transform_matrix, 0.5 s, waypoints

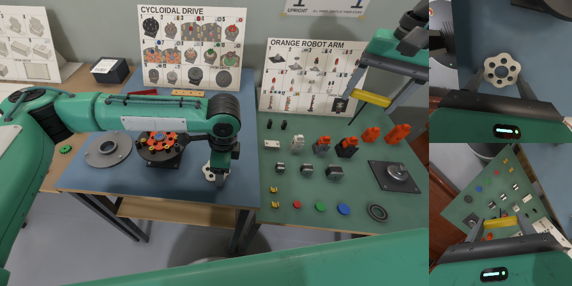R 408 -376 237, 1 1 -100, 67 74 1, 71. L 419 -69 13, 0 1 -100, 97 -24 0, 75. Base. Camera 130 -13 486, 63 -9 -77, -14 -99 0
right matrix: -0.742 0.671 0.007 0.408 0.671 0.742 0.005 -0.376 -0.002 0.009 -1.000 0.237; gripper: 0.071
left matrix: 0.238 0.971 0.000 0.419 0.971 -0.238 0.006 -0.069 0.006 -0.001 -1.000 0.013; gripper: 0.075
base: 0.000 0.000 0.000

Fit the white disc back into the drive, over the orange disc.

right matrix: -0.742 0.671 0.007 0.408 0.671 0.742 0.005 -0.376 -0.002 0.008 -1.000 0.237; gripper: 0.061
left matrix: 0.238 0.971 0.001 0.418 0.971 -0.238 0.006 -0.069 0.006 0.000 -1.000 0.046; gripper: 0.065
